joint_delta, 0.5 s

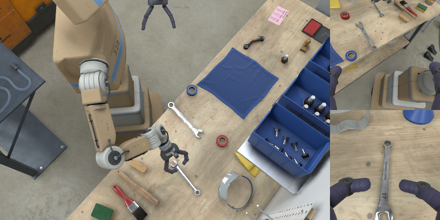R joints 8 69 -43 110 -32 -73 -131, 339 -549 93, 41 -57 -71, -81 -59 0, 37, tips 0 -27 130, 0 26 130. L joints 75 44 -50 131 -71 16 -165, 291 72 375, -5 -74 -67, -97 -13 21, 126, tips 0 75 146, 0 -74 147. Torso joints 706. Camera 314 -850 1609, -2 37 -93, 100 -7 -5

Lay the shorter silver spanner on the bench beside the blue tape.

R593441284310780599348501i500500500 L500500500501500500500500
